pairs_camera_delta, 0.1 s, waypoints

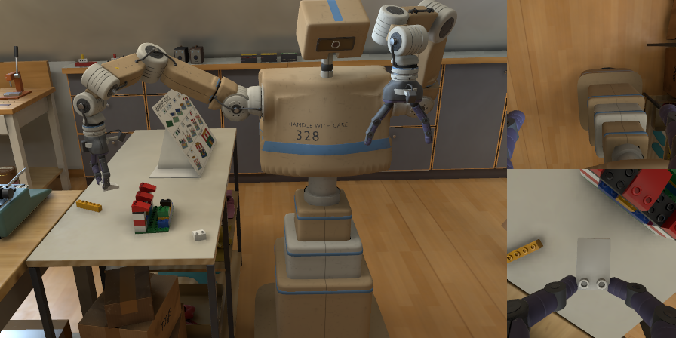R -438 39 1351, 1 93 37, 60 29 -74, 25, tips 0 -20 145, 0 22 146. L 356 -74 1148, 3 93 38, -100 2 2, 126, tips 0 75 146, 0 -74 147. Base. Camera 666, -3 -93 -38

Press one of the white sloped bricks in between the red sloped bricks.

R: position x=+29 y=-7 z=-10 rotation rx=+0.3 ry=+10.8 rz=+3.4 grip=-14 thumb thumb_x=+0 thumb_y=+22 thumb_z=-9 index index_x=+0 index_y=-34 index_z=-16 | L: position x=+0 y=+0 z=+0 rotation rx=-0.1 ry=+0.0 rz=+0.1 | base forward=-1 left=+0 turn_left=+0.0
